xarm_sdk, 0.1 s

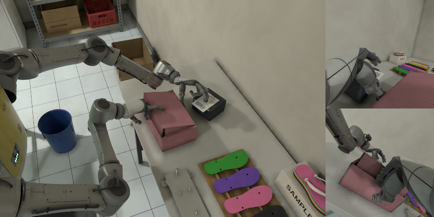R 581 205 105, 45 9 -89, 87 19 46, 22, tips 12 8 133, 22 48 132, 6 45 132, -11 129 126. L 812 244 100, 11 -82 -56, -88 18 -44, 94, tips 9 8 131, 26 -102 135, 7 -102 135, -11 -43 71. Base. Camera 489 -622 1063, 13 66 -74, 98 -20 0
right.set_servo_cartesian([581.2, 205.1, 104.7, 152.8, 0.2, 102.0])
right.set_gripper_position(183)
right.move_thumb(11.7, 8.0, 133.2)
right.move_index(22.4, 47.8, 132.3)
right.move_middle(5.9, 45.2, 132.1)
right.move_ring(-11.1, 129.0, 125.9)
left.set_servo_cartesian([812.2, 243.9, 99.9, -142.0, -44.8, -130.5])
left.set_gripper_position(771)
left.move_thumb(9.3, 7.9, 131.0)
left.move_index(25.8, -102.3, 135.3)
left.move_middle(7.1, -102.3, 135.2)
left.move_ring(-10.6, -43.4, 71.2)
base.move(0.0, 0.0, 0.0)

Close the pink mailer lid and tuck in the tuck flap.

right.set_servo_cartesian([575.0, 203.5, 82.4, 153.2, 0.0, 102.0])
right.set_gripper_position(198)
right.move_thumb(11.7, 8.4, 133.2)
right.move_index(22.5, 48.6, 133.0)
right.move_middle(6.5, 48.3, 133.8)
right.move_ring(-11.2, 117.0, 130.5)
left.set_servo_cartesian([812.0, 244.0, 100.3, -142.0, -44.9, -130.3])
left.set_gripper_position(787)
left.move_thumb(8.9, 9.9, 130.3)
left.move_index(25.8, -102.5, 135.3)
left.move_middle(7.0, -102.3, 135.2)
